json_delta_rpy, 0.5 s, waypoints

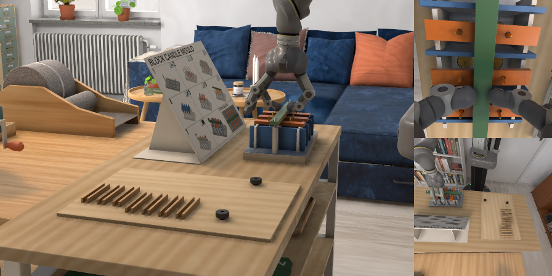R 524 -218 888, 4 1 -100, 99 15 5, 14, tips 0 -20 158, 30 94 176, 0 17 161, -30 95 176. Camera -26 1428 1264, 41 -87 -26, -90 -43 -1

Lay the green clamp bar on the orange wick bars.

{"arm": {"position": {"x": -0.3, "y": -1.5, "z": 0.2}, "grip": 0.00, "thumb": {"thumb_x": 0.0, "thumb_y": 7.8, "thumb_z": -4.2}, "index": {"index_x": 0.0, "index_y": 0.1, "index_z": -0.1}, "middle": {"middle_x": 0.0, "middle_y": -12.0, "middle_z": -6.2}, "ring": {"ring_x": 0.0, "ring_y": 0.2, "ring_z": 0.3}}}
